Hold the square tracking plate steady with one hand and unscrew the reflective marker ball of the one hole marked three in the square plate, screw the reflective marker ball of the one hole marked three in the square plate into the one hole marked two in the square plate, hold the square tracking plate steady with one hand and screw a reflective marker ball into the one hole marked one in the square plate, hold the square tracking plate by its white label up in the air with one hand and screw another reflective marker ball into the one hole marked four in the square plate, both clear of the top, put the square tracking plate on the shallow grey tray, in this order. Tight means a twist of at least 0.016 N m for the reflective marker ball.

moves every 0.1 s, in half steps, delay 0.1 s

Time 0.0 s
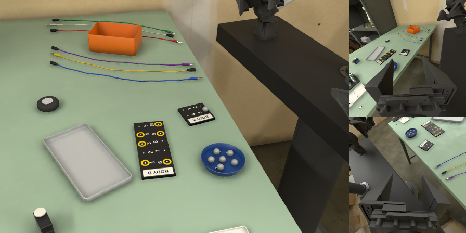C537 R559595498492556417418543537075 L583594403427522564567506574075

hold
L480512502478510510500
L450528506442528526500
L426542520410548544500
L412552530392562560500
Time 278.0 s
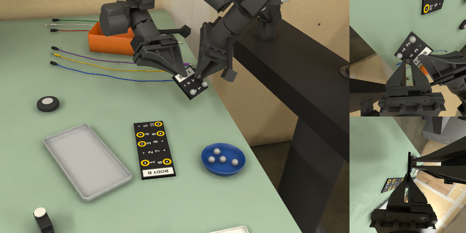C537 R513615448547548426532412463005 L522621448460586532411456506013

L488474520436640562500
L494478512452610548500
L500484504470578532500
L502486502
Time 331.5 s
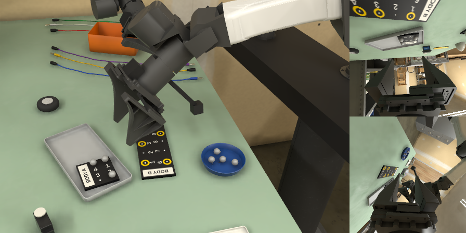C537 R505605456543535417534408479040 L482618394433567468540495408075

L518492500
hold
hold
hold
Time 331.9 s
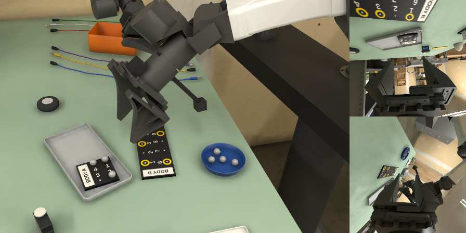C537 R505605456543535417534408479040 L483619394435568467540495409075

hold
hold
hold
hold
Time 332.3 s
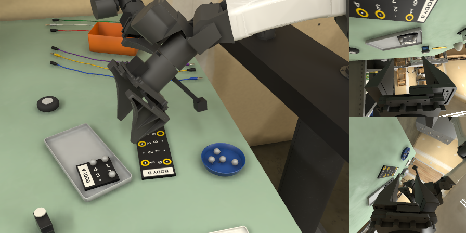C537 R505605456543535417534408479040 L483619394435568467540495409075

hold
hold
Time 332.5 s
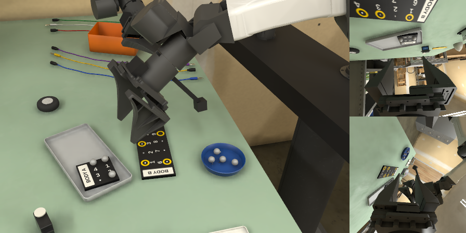C537 R505605456543535417534408479040 L483619394435568467540495409075

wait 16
L508482500
done
